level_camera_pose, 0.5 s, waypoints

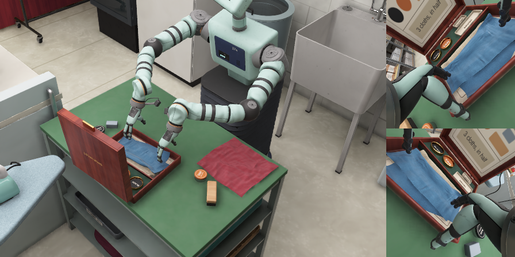R -200 1238 1351, 12 98 15, -61 19 -77, 81, tips 12 -11 103, 18 89 104, 3 90 105. L -61 1237 1223, 12 98 15, 61 -19 77, 81, tips 12 10 103, 18 -88 105, 3 -90 105. Base. Camera 2100, 3 67 74, 100 -4 0
R450809588512598515439519423081t500500500i500500500m500500500 L485809556512598515561481577081t500500500i500500500m500500500 B500500500

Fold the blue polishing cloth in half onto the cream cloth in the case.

R450817588512598515439519423081 L485817557t500500501i500499500m500499500
